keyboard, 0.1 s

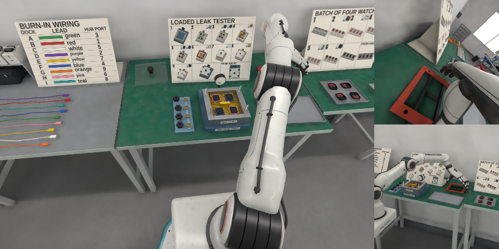R 487 637 801, -1 100 -1, 100 1 9, 136, tips 22 -40 161, 30 172 160, 6 172 161, -18 173 156, -41 169 128. Base. Head -6 54. Camera 673, 0 81 59, 100 0 0

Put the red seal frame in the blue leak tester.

> d1 f5 s1
